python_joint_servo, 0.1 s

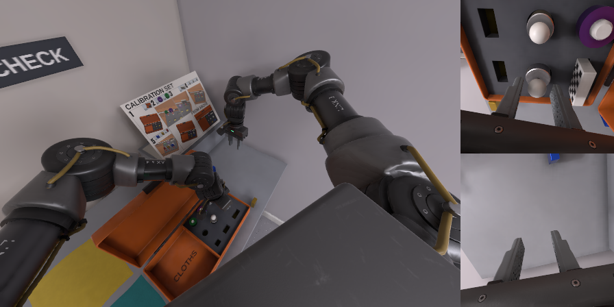R joints 99 35 -119 83 -67 10 25, 584 -334 162, 0 0 -100, 92 40 0, 40. L joints 85 -17 -114 92 -54 -13 -59, 376 -155 87, 6 -25 -97, 97 25 0, 40. Torso joints 863. Base. Head -30 48. Camera 119 -40 707, 58 -33 -74, -50 -87 0
right.servo_j([1.721, 0.603, -2.081, 1.442, -1.163, 0.171, 0.436])
right.gripper.move(0.040)
left.servo_j([1.491, -0.301, -1.996, 1.597, -0.948, -0.225, -1.028])
left.gripper.move(0.040)
torso.move(0.863)
base.move(0.000, 0.000, 0.000)
head.move(-0.522, 0.837)

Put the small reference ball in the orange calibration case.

right.servo_j([1.722, 0.602, -2.081, 1.443, -1.163, 0.171, 0.438])
left.servo_j([1.559, -0.268, -1.937, 1.699, -1.000, -0.211, -0.951])
